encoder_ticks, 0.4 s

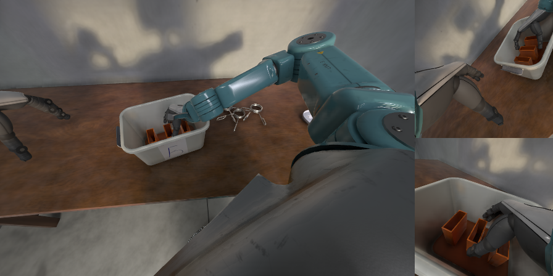R joints 100 57 -107 130 -151 59 -58, 515 -155 87, 15 46 -87, 95 -30 0, 83, tips 15 -2 125, 21 96 126, 4 95 126. L joints 94 38 -61 102 77 -79 16, 565 112 236, 0 0 -100, -71 70 0, 96, tips 15 12 123, 21 -106 124, 4 -106 125. Torso joints 197. Base. Head -40 54. Camera 172 -47 490, 44 -38 -81, -65 -76 0
3181,2697,830,3531,328,2721,1384,83,15,-2,125,21,96,126,4,95,126,3118,2478,1355,3207,2923,1152,2229,96,15,12,123,21,-106,124,4,-106,125,197,0,0,2048,1588,2665

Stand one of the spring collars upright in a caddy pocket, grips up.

3323,2748,865,3579,519,2752,1298,84,15,-3,124,21,96,126,4,96,126,3118,2479,1355,3207,2923,1153,2228,96,15,12,123,21,-106,124,4,-106,125,198,0,0,2048,1588,2665
